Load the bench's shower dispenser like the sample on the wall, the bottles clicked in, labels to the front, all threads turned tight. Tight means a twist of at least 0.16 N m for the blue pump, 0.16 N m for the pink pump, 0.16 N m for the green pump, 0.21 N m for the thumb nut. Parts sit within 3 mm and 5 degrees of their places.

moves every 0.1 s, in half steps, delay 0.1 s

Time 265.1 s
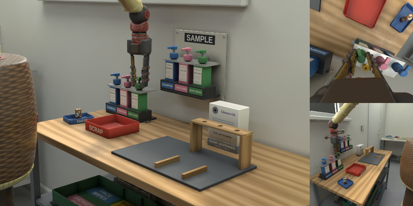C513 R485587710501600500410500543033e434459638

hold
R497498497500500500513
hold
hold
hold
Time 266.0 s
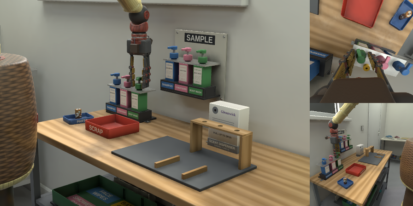C513 R484588710501600500410500544046e434459638

R501460498
R499444497
R500440496499496502500
R499458497500474500500
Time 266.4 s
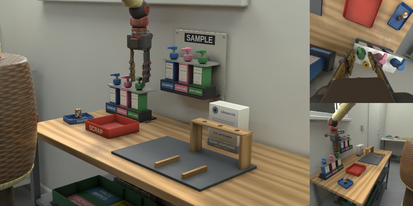C513 R484581710501600500410501544046e433454636

R499484497500446500500
R499498497500416500500
R499498497500396500500
R499496497500388500500
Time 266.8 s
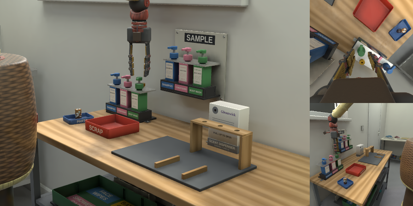C513 R485576710501600500400501497046e432452636

R498494495500386500500
R498494495500386500500
R499496497500386500500
R499496497502386501500
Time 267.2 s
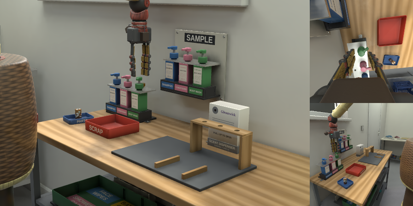C513 R484576710501600500437501422046e432452636

R499496497502386501500
R500496496501386498500
R500496496501386498500
R497496497500386500500
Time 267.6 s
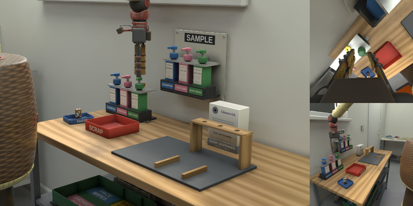C513 R485576710501600501508501400046e432451635

R499496497500388500500
R499496497501388498500
R500496496501390498500
R498496495500406500500
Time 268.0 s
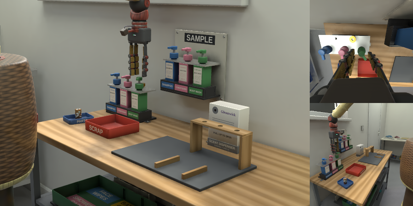C513 R485576710501600501580500440046e432451635

R499500497500430500500
R499524497500462500500
R499550497
R497554497
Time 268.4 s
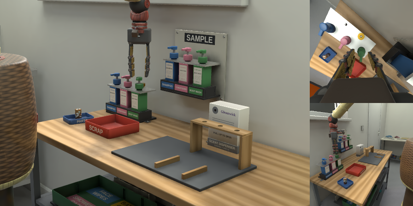C513 R485578710500600501599500489046e433453636

R499536497501500498480
R500514496
R498502495
Re508510508
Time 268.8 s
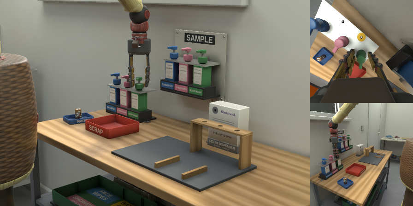C513 R485587710501600500600499490046e434459638

hold
hold
R499498497500506500500
R497498497500526500500
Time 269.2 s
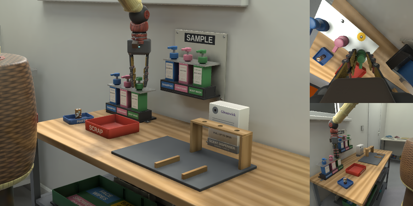C513 R485587710501600501599499489033e434458638

R497498497502552501500
R499498497502582501500
R499498497499604502500
R499498497501612503500
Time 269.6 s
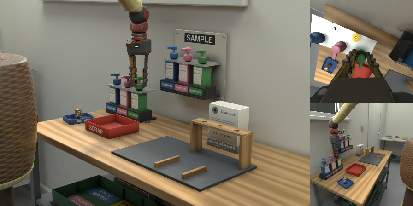C513 R485587710501600501589499454033e434458638

R499498497502614501500
R499498497502614501500
R499498497502612501504
R499498497502612501500
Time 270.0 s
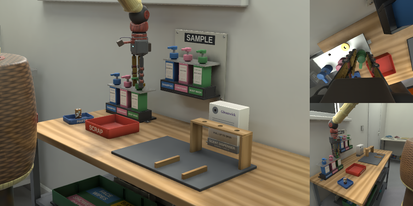C513 R485588710501600500524500403033e434459638

R499498497502614501500
R499498497502614501500
R499498497500614500500
R499498497500614500500
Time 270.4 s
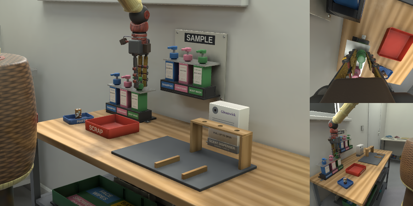C513 R484588710500600500434500425033e434459638

R499498497502614501500
R499498497500614500500
R499498497500610500500
R499498497500592500500
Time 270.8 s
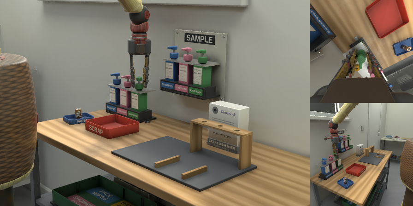C513 R484588710500600500400500501033e434459638

R499498497500568500500
R499498497500538500500
hold
hold
